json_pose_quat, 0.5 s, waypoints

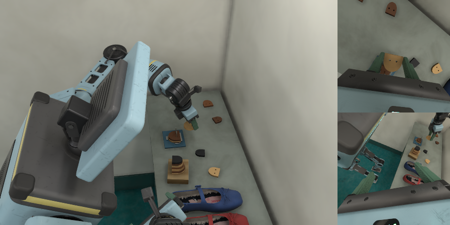R 309 -168 1060, -14 74 -66, 84 44 32, 110. L 533 339 871, 33 12 -94, 33 -94 0, 50. Base. Camera 281 -626 1800, 12 74 -66, 99 -16 0
{"right": {"position": [0.309, -0.168, 1.060], "rotation": [0.252, -0.418, -0.810, -0.326], "gripper": 0.110}, "left": {"position": [0.533, 0.339, 0.871], "rotation": [0.032, -0.971, -0.163, -0.173], "gripper": 0.050}, "base": [0.000, 0.000, 0.000]}

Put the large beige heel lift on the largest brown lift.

{"right": {"rotation": [0.251, -0.419, -0.810, -0.325]}, "left": {"position": [0.472, 0.343, 0.868], "rotation": [0.000, -0.985, 0.020, -0.173], "gripper": 0.040}}
